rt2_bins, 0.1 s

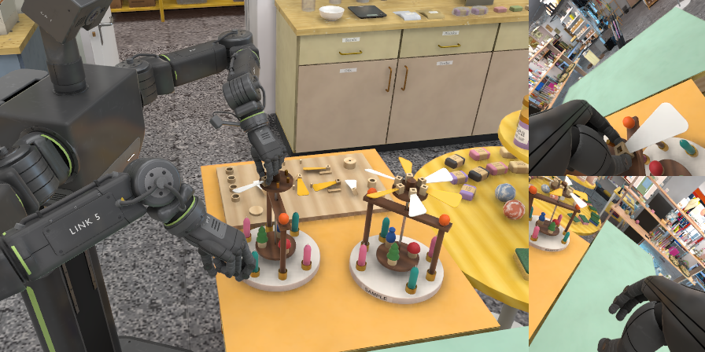R 454 -251 334, 0 0 -100, 99 17 0, 30, tips 12 18 104, 20 61 105, 6 60 105, -8 34 55, -18 33 50. L 420 118 265, 3 1 -100, -77 64 -2, 3, tips 12 -28 104, 13 -49 105, 6 -38 53, -9 -34 48, -18 -34 44. Base. Camera 668 -802 909, -22 80 -56, 97 26 -1

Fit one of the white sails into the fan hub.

0 128 128 128 128 128 128 160 128 128 128 128 128 128 128 128 128 128 128 128 128 128 128 128 128 128 128 128 128 254 128 128 128 128 128 128 128 128 128 128 128 128 128 128 128 128 128 128
